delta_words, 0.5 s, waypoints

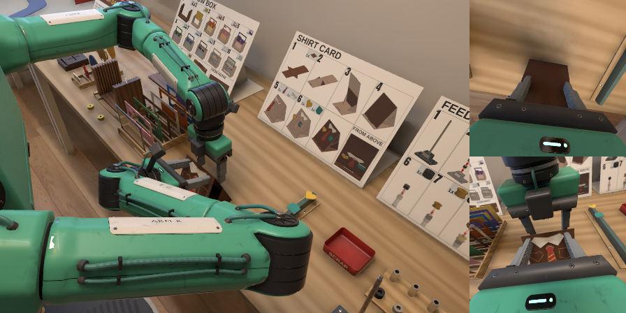R -92 635 626, 68 40 62, 68 0 -74, 67. L -55 659 657, 0 100 1, 67 1 -74, 70. Base. Camera 751, 1 68 73, 100 -1 0

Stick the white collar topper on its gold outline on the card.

R right 5 down 4 away 4 tipnear 1 cw 1 close 1 L left 1 down 1 near 1 tipaway 0 B500500500
